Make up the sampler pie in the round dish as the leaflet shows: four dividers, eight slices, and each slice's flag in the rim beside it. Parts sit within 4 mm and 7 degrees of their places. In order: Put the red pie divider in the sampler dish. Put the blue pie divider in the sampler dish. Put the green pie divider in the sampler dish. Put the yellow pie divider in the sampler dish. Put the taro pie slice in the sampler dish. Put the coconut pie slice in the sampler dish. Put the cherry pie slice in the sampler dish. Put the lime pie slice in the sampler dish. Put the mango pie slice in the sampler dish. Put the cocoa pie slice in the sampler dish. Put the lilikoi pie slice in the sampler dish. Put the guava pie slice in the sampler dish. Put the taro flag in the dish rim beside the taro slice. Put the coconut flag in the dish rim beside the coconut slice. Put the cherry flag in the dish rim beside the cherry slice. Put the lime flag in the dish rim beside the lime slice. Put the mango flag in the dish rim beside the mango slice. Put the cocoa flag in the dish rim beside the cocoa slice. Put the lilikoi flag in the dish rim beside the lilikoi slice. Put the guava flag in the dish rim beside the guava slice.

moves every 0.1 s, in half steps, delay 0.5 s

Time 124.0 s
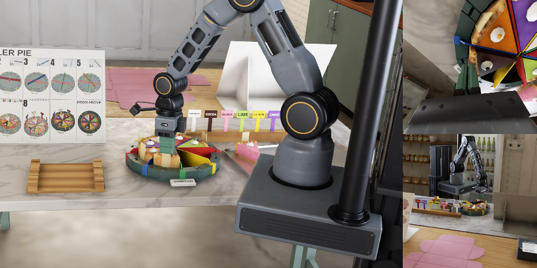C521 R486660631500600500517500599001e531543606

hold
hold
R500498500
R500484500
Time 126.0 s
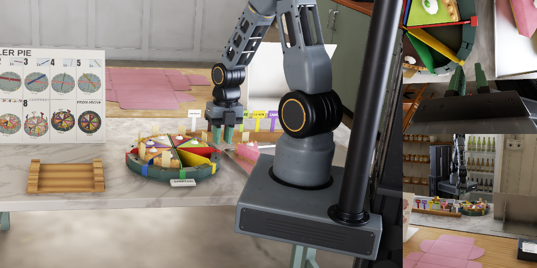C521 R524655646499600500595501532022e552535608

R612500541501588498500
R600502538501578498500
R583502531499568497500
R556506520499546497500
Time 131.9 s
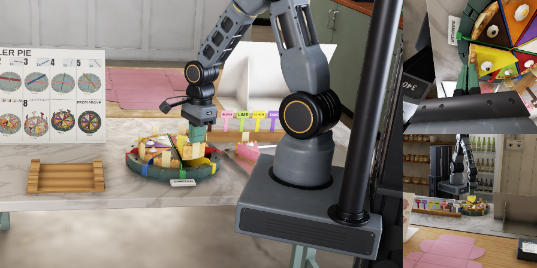C521 R506652636500600500442500582001e546535604

R500520500
R500528500
R500532500
R500530500
R499528502
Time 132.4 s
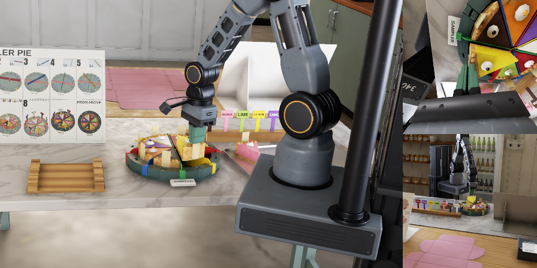C521 R506652636500600500442500582001e546535604

R499522502
R499516502500500500515
hold
hold
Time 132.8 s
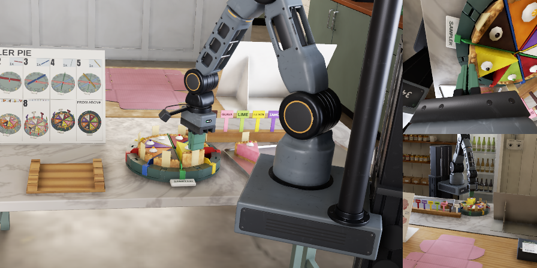C521 R506657636500600500442500582001e542538607

hold
R500498500
R500484500
R502470501
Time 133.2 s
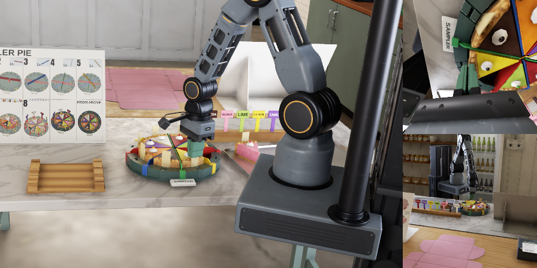C521 R506663636500600500442500582001e539540610

R503460502
R506462509
R522476529500504500500
R539492550500508500506
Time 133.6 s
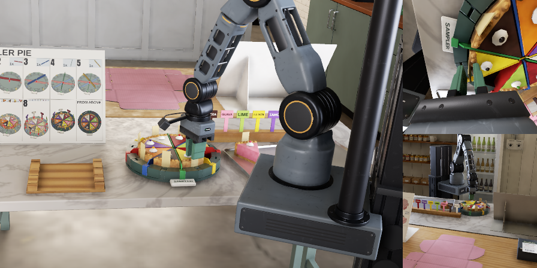C521 R506663636500600500442500582016e539540610

R559500573500510500500
R573500592500512500500
R579500601500514500500
R581500602501514498500
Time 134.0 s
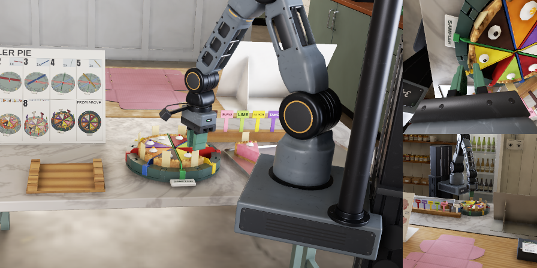C521 R507656637500600500442500582016e544537606

R581500602501514498500
R581500599501512498500
R573500589501512498500
R561502574501510498500
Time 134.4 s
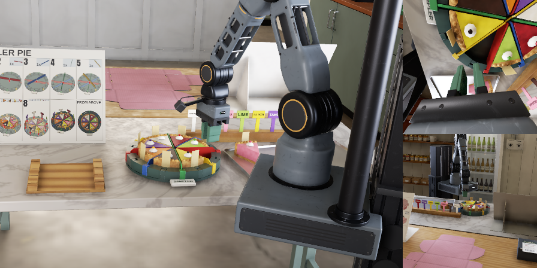C521 R516655649499600500447500585016e549537612

R539506550501506498500
R520510528
R506506509
R502502501
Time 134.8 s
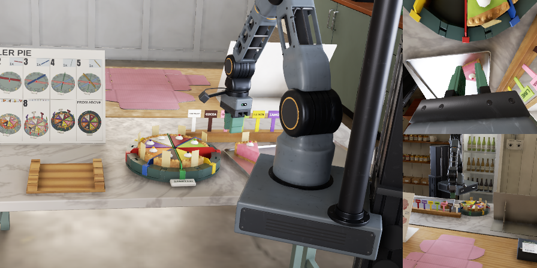C521 R535655673499600500457500590022e555540622

R500500500
hold
R500500500500502500500
R500500500
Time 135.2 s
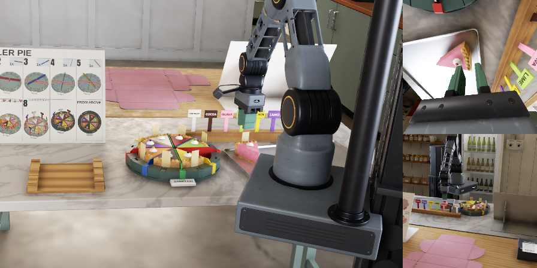C521 R544655684499600500461500592022e559544629

hold
hold
R500510500
R500520500
R500528500
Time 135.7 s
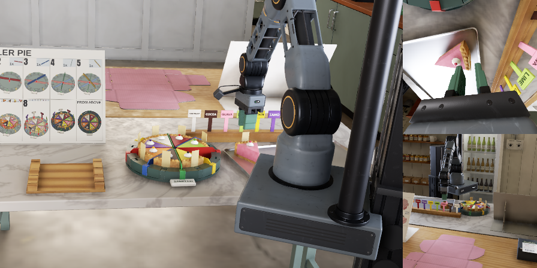C521 R544656684500600500462500592022e559544629

R500532500500500500492
R500530500
R500522500500500500478
hold
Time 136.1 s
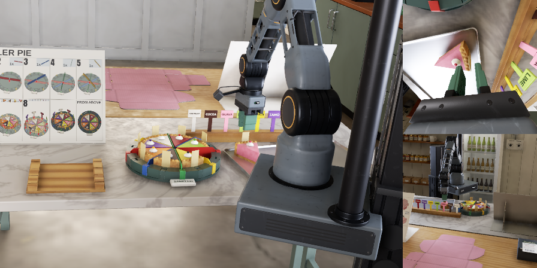C521 R545657684500600500462500593022e559545630

hold
hold
R498498499
R498486499
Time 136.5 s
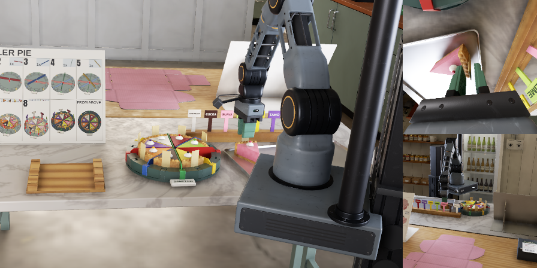C521 R545664684500600500462500593015e558548633

R498468499500502500500
R496442495500512500500
R489426488500526500500
R479440477500546500500
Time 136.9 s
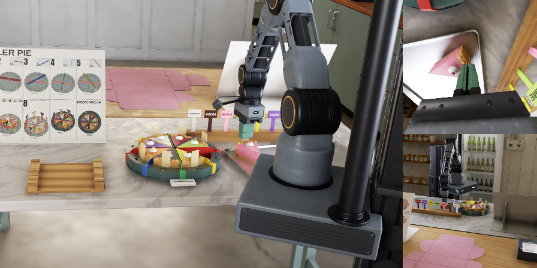C521 R545664684500600500462500593001e558548634

R470464466500566500500
R463486458498580499500
R461494457498586499500
R462500456500586500500
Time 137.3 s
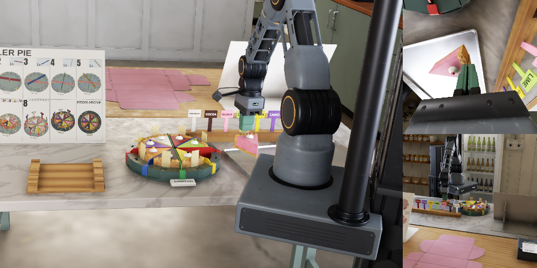C521 R544656684500600500468499595001e558545630

R462500456500586500500
R461500455499588502500
R459498456499588502500
R462498456500588500500
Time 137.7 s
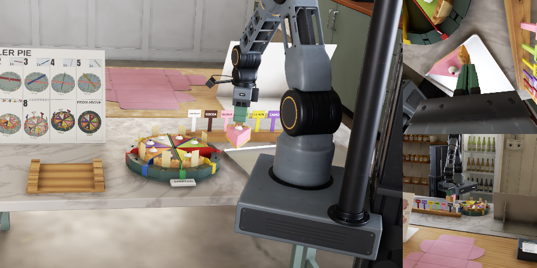C521 R537649676500600500518500598001e557539621

R462500456500588500500
R463500458499584502500
R466500461499576502500
R473500468499562502500
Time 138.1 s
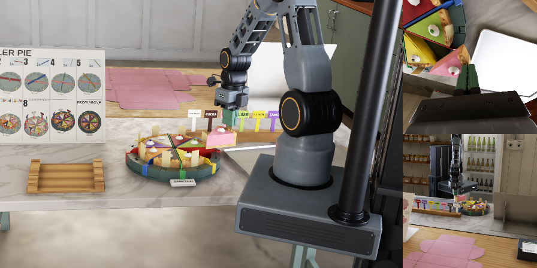C521 R529649667500600500573500568001e555537616

R481504478500544500500
R488510489500526500500
R495514497499510502500
R498510499
